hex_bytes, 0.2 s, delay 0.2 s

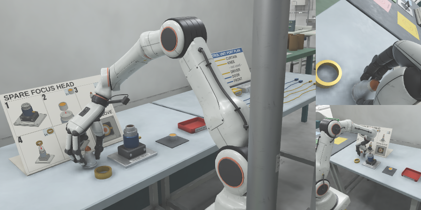R -270 508 1045, 1 100 0, -79 1 -62, 35, tips 22 37 176, 34 93 179, 9 93 178, -14 60 79, -31 59 72. Base. Camera 543, -1 30 95, 100 5 0

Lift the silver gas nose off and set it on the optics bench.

800800800800800800DA2800800800800800800800800800800800800800800800800800800
